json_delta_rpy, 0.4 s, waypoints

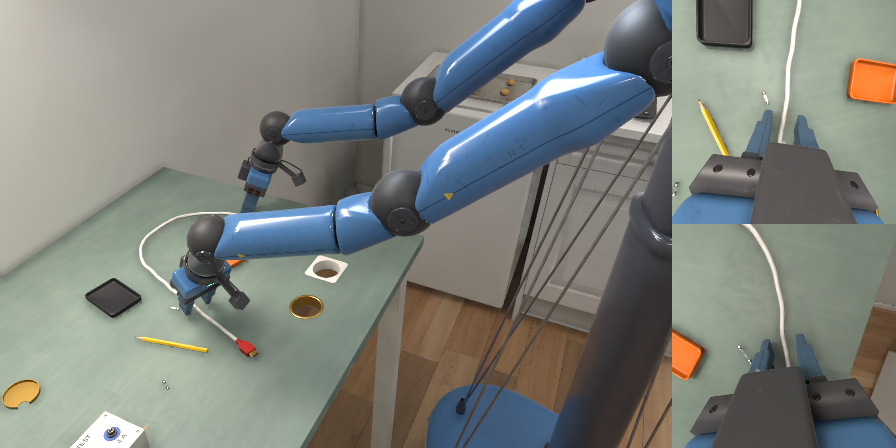R 729 -167 25, 37 5 -93, 13 -99 0, 34. L 735 162 25, 35 -27 -90, -60 -80 1, 34. Base. Camera 342 918 772, 13 -81 -57, -99 -16 0

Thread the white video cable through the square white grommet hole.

{"right": {"position": {"x": 0.7, "y": -0.1, "z": -9.6}, "rotation": {"roll": 0.0, "pitch": -0.1, "yaw": 0.0}}, "left": {"position": {"x": 0.0, "y": 0.4, "z": -9.9}, "rotation": {"roll": 0.0, "pitch": -0.1, "yaw": 0.0}}, "base": {"forward": 0.0, "left": 0.1, "turn_left": 0.0}}
